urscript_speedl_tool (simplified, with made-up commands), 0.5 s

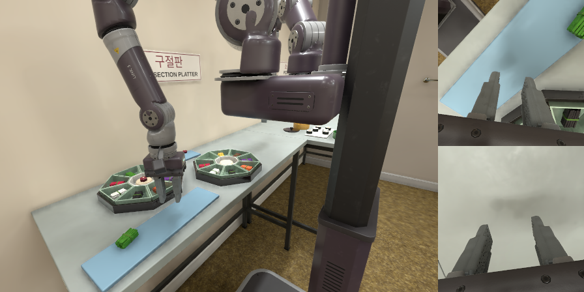R 244 218 1034, 0 100 1, -54 1 -84, 55. L -144 301 461, 1 100 1, -100 1 3, 32. Base. Camera 372, -1 33 94, 100 4 0

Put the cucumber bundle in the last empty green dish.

right: speedl(in_tool([0.000, 0.001, -0.001, 0.00, 0.00, 0.00]), a=5)
right: rq_move(106)
left: speedl(in_tool([0.157, 0.137, 0.024, -0.01, 0.00, 0.62]), a=5)
left: rq_move(169)
set_base([0.000, 0.000, 0.000])
